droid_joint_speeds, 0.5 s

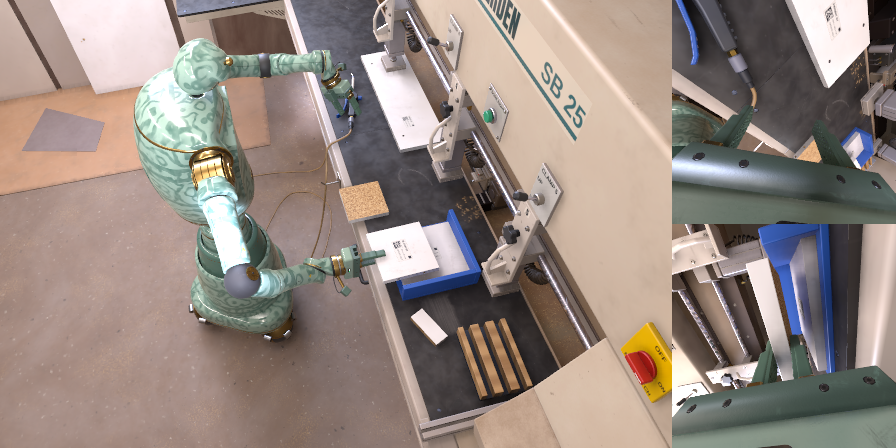R joints 12 81 -52 107 -58 -56 71, 486 -453 977, 100 1 -2, -2 0 -100, 18. L joints 56 33 -43 106 90 -106 -57, 539 134 1025, 37 -33 -87, 52 -70 49, 82. Torso joints 364. Base. Camera 202 -1274 2379, 10 57 -82, 97 -24 -4

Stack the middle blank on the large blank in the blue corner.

[0.06, -0.07, -0.03, -0.11, -0.07, 0.03, 0.04, 1.00, 0.07, -0.01, -0.06, -0.05, 0.04, -0.10, 0.09, 0.23, -0.001, 0.000, 0.000, 0.000]
